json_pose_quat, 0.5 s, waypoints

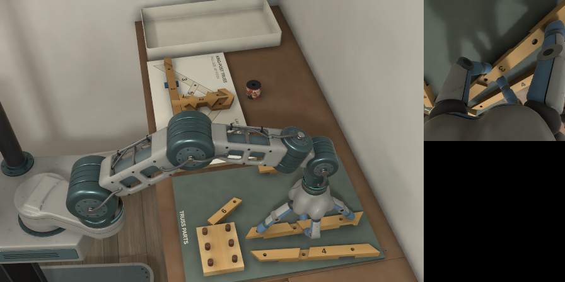R 718 -51 41, 0 0 -100, 12 -99 0, 20, tips 0 -20 155, 117 0 144, 0 19 155, -118 0 143. Base. Camera 472 -750 1115, 1 68 -73, 100 -3 -2
{"arm": {"position": [0.718, -0.051, 0.041], "rotation": [0.001, 0.998, 0.062, 0.001], "gripper": 0.020, "thumb": [0.000, -0.020, 0.155], "index": [0.117, 0.000, 0.144], "middle": [0.000, 0.019, 0.155], "ring": [-0.118, 0.000, 0.143]}, "base": [0.000, 0.000, 0.000]}

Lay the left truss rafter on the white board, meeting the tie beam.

{"arm": {"position": [0.718, -0.051, 0.074], "gripper": 0.005, "thumb": [0.000, -0.004, 0.147], "index": [0.111, 0.000, 0.149], "middle": [0.000, -0.007, 0.139], "ring": [-0.110, 0.000, 0.148]}}
